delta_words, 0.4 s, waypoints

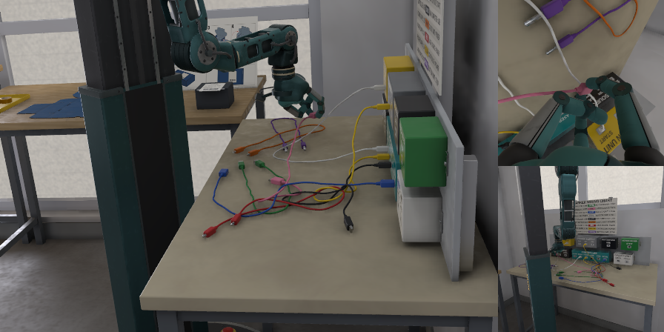R 137 454 1678, 49 77 41, 58 -64 49, 27, tips 0 30 107, 16 9 152, -15 9 152. Base. Camera 554, -2 33 94, 100 7 0

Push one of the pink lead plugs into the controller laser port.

R right 50 near 30 cw 29 close 14t500500500i482490490m518490490 B500500500
